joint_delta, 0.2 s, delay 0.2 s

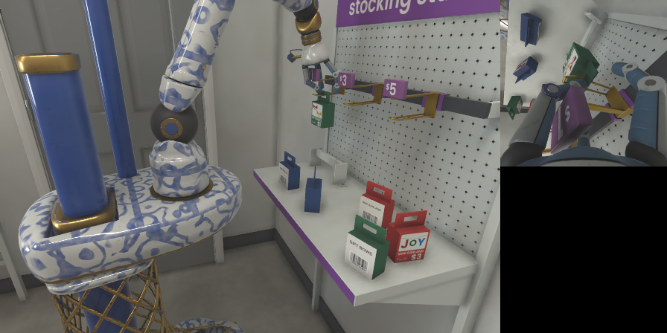R joints 20 19 44 90 -24 63 38, 561 98 316, 28 -4 -96, 95 -15 28, 59, tips 0 -3 145, 48 27 147, -47 26 148. Torso joints 578. Base. Camera -79 -716 461, 39 84 -38, 90 -43 -2

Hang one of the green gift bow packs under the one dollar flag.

R514471506526521496493507t500490503i500500500m500500500 B500500500
